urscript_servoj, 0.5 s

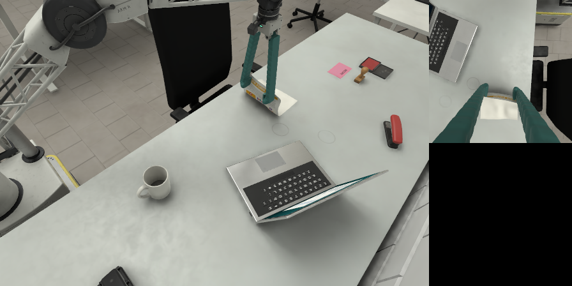R joints -65 48 44 2 84 159, 519 1000 868, 1 8 -100, -100 7 0, 99. Torso joints 185. Camera 943 306 1535, -41 45 -79, 70 71 4
servoj([-1.1296, 0.8296, 0.7744, 0.0289, 1.4594, 2.7729])
rq_move(122)
set_torso([0.185])

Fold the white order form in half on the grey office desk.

servoj([-1.1286, 0.8260, 0.7788, 0.0740, 1.3555, 2.7652])
